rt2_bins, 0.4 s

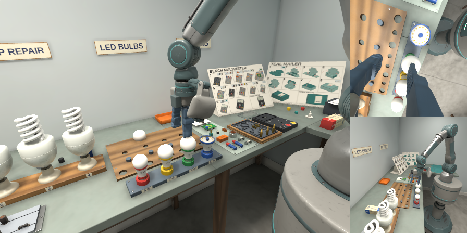R 391 236 123, 0 1 -100, -100 -1 0, 60. Base. Camera -42 502 385, 82 -43 -37, -48 -87 -6

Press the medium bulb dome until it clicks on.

0 144 134 143 128 128 128 84 128 128 128
